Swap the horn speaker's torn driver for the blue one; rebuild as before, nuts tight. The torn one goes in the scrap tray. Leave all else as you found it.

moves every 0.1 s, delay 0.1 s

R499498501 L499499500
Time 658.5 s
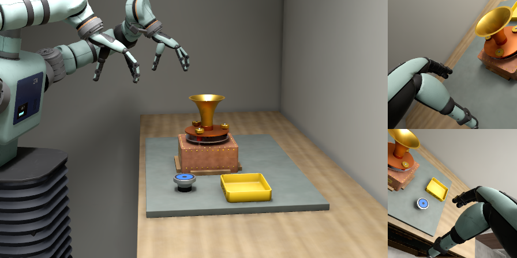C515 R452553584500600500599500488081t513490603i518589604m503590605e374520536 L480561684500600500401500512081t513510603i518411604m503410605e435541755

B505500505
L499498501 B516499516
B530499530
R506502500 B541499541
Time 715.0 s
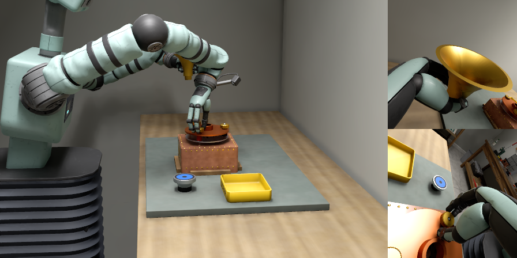C515 R503595628500600500432500427031t512518604i520561605m506561605e473530594 L493572744509531405400500490028t513482605i520441606m505441605e397586791

R498499498500556500500
R499499498500556500500
R499500498500556499500
R499500498501556499500
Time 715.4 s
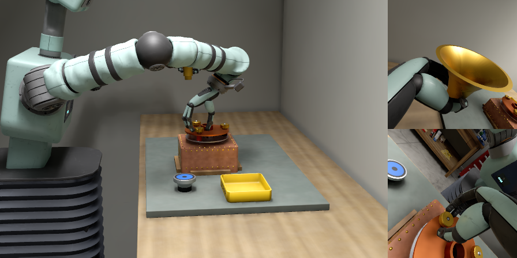C515 R503595627500600499400500505031t512518604i520561605m506561605e474541579 L493571744509531405400500490028t513482605i520441606m505441605e397586791

R498499498501557499500
R498498498501557499500
R498498499501557499500
R498498499501557499500
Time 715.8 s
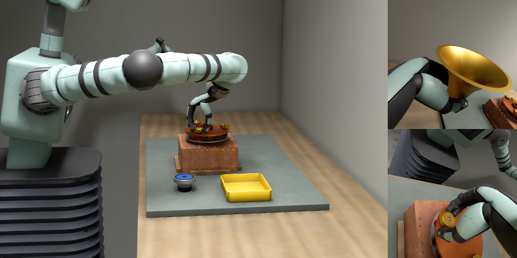C515 R503596627500600499439501580031t512518604i520561605m506561605e465546559 L493571744509531405400500490028t513482605i520441606m505441605e397586791

R499498500501557499500
R499499500501556499500
R498498500501553498500t500502500i500499500m500498500e478484485
R498498501502534499500t500505500i500496500m499495500
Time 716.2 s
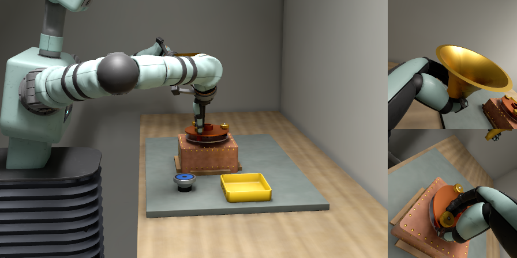C515 R503596627499600498521502598030t512518604i520561605m506560605e454542547 L493571744509531405400501490028t513482605i520441606m505441605e397586791

R498498501502512500500m500495500
R499499500t500505500i500495500m500495500
R499499499500497500500t500502500i500499500m500499500
R499498499500480499500t501510497i500497499m500496498
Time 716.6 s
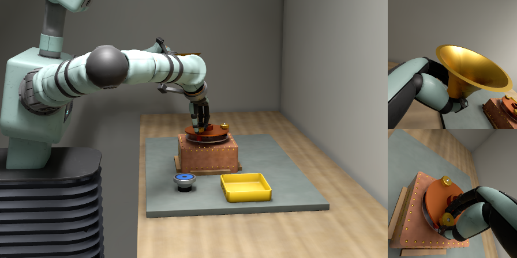C515 R503596627500600500540500592022t513522605i520556605m505556606e452541546 L493572744509531405400500490028t513482605i520441606m505441605e397586791

R499499499499459500500t502517495i499493498m499493497
R499499500499447500500t502519494i499491497m499491496
R499498500501444500500t501518494i499489497m500490496
R499498500501443500500
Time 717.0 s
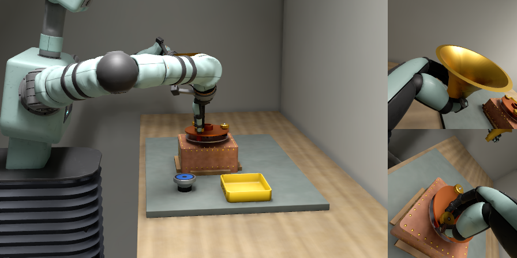C515 R503596627500600499479501598018t514525604i520556605m504555605e462546554 L493571744509531405400500490028t513482605i520441606m505441605e397586791

R499498500500442500500
R498498500500442499500
R498499500499443499500
R499498500499443499500
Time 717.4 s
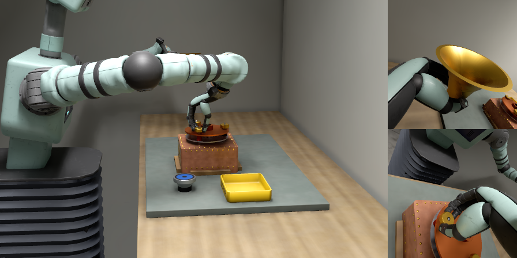C515 R503596627500600501411500546018t513525604i520555605m505555605e472544573 L493572744509531405400500490028t513482605i520441606m505441605e397586791

R499498499499443500500
R498498499499442499500
R499498499499442499500
R499498499499442499500
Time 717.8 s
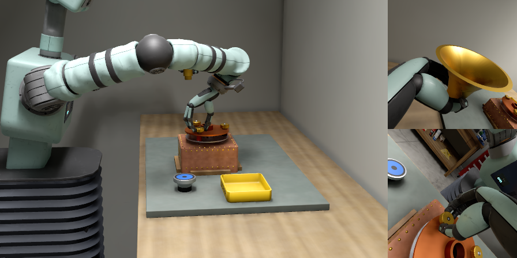C515 R503595628500600501407500462018t514525604i520556605m506555605e474534590 L493572744509531405400500490028t513482605i520441606m505441605e397586791

R499498499499442499500
R499498498499442499500
R499498498500442499500
R500498498500443499500
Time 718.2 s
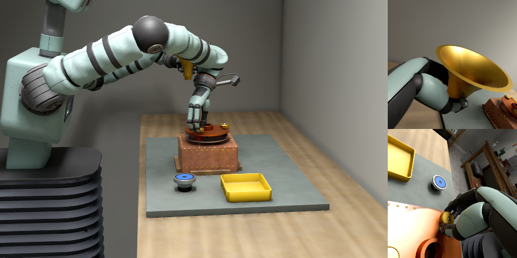C515 R502595628500600500470500405018t514525604i520556605m505555605e470524593 L493571744509531405400500490028t513482605i520441606m505441605e397586791

R500498498500443499500
R500498499500443500500
R500498499500443500500
R500498499500443500500
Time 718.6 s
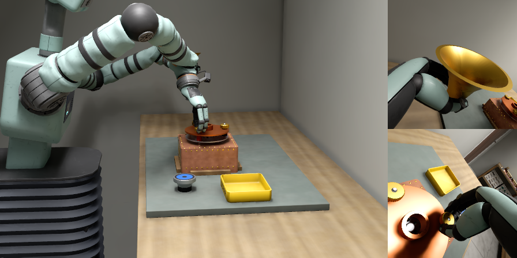C515 R502595627500600500554500416018t512525604i520555605m505555605e464518583 L493571744509531405400501490028t513482605i520441606m505441605e397586791

R500498499501444500500
R500498499501444500500
R499498499501443500500
R499498499501443500500
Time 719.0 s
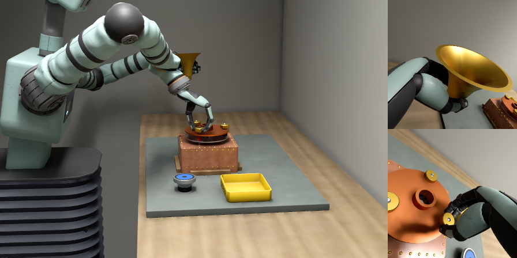C515 R502595627500600499599500487018t512524604i520555605m505555605e456522562 L493571744509531405400500490028t513482605i520441606m505441605e397586791

R499498499501445500500
R500497500501463499500
R500497500501486499500
hold
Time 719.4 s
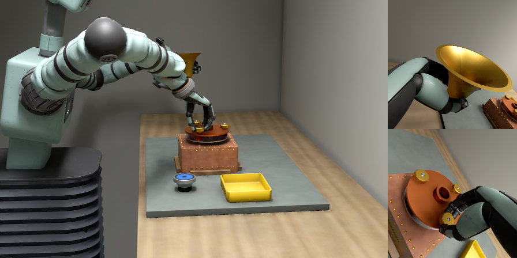C515 R502595627500600500586500551018t513524604i520555605m505554605e450527552 L493571744509531405400500490028t513482605i520441606m505441605e397586791

hold
R499495500
R499492500
R499489500
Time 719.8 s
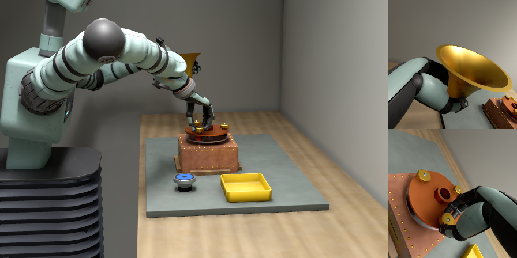C515 R502595627500600500586500551018t513524604i520555605m505554605e450527552 L493571744509531405400500490028t513482605i520441606m505441605e397586791

R499487500
R499487500
R498491500t501512496m499492498
R499495499i500497500
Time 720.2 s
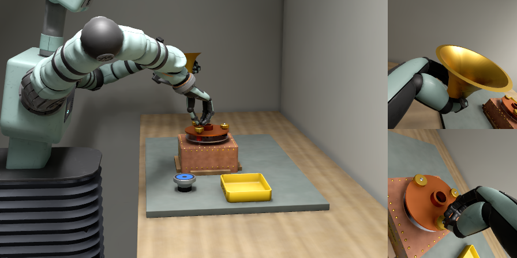C515 R502591627501600500586499551000t514539599i519547603m505547602e449526551 L493571744509531405400501490028t513482605i520441606m505441605e397586791

Rt499488505i501505503m500504504
Rt499492505i501501502m501501503
Rt499495504i501499501m501499502
Rt500501501i500496500m500496500
